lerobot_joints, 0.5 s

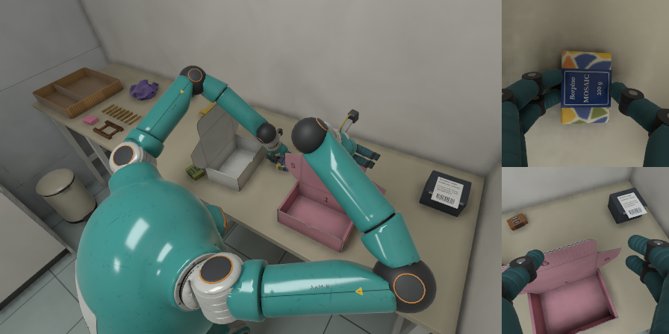R joints 102 71 -40 124 -112 100 -21, 525 -186 348, 76 1 -64, 1 -100 0, 86, tips 0 -52 146, 12 51 147, -12 51 147. L joints 127 49 -123 101 -103 48 24, 583 150 30, 42 8 -90, 45 -88 13, 47, tips 0 33 145, 12 -31 146, -12 -31 146. Torso joints 437. Base. Camera 19 -471 855, 38 59 -71, 78 -61 -10
{"right_j1.pos": 102.3, "right_j2.pos": 70.7, "right_j3.pos": -39.6, "right_j4.pos": 123.9, "right_j5.pos": -112.1, "right_j6.pos": 100.3, "right_j7.pos": -21.2, "right_grip.pos": 68, "right_thumb_x.pos": 0.0, "right_thumb_y.pos": -52.0, "right_thumb_z.pos": 145.6, "right_index_x.pos": 11.5, "right_index_y.pos": 50.9, "right_index_z.pos": 146.7, "right_middle_x.pos": -11.5, "right_middle_y.pos": 50.6, "right_middle_z.pos": 146.7, "left_j1.pos": 127.2, "left_j2.pos": 49.1, "left_j3.pos": -123.5, "left_j4.pos": 101.4, "left_j5.pos": -102.7, "left_j6.pos": 47.8, "left_j7.pos": 23.9, "left_grip.pos": 37, "left_thumb_x.pos": 0.0, "left_thumb_y.pos": 33.1, "left_thumb_z.pos": 144.8, "left_index_x.pos": 11.5, "left_index_y.pos": -30.6, "left_index_z.pos": 145.8, "left_middle_x.pos": -11.5, "left_middle_y.pos": -31.2, "left_middle_z.pos": 146.0, "t1.pos": 437.1, "forward.pos": 0.0, "left.pos": 0.0, "turn_left.pos": 0.0}

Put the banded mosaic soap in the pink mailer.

{"right_j1.pos": 102.3, "right_j2.pos": 70.7, "right_j3.pos": -39.6, "right_j4.pos": 123.9, "right_j5.pos": -112.1, "right_j6.pos": 100.3, "right_j7.pos": -21.3, "right_grip.pos": 68, "right_thumb_x.pos": 0.0, "right_thumb_y.pos": -51.8, "right_thumb_z.pos": 145.4, "right_index_x.pos": 11.5, "right_index_y.pos": 51.3, "right_index_z.pos": 146.7, "right_middle_x.pos": -11.5, "right_middle_y.pos": 50.7, "right_middle_z.pos": 146.6, "left_j1.pos": 127.5, "left_j2.pos": 49.2, "left_j3.pos": -123.3, "left_j4.pos": 101.6, "left_j5.pos": -102.4, "left_j6.pos": 48.0, "left_j7.pos": 23.8, "left_grip.pos": 19, "left_thumb_x.pos": 0.0, "left_thumb_y.pos": 20.2, "left_thumb_z.pos": 143.0, "left_index_x.pos": 11.5, "left_index_y.pos": -19.4, "left_index_z.pos": 144.7, "left_middle_x.pos": -11.5, "left_middle_y.pos": -20.5, "left_middle_z.pos": 145.0, "t1.pos": 436.9, "forward.pos": 0.0, "left.pos": 0.0, "turn_left.pos": 0.0}
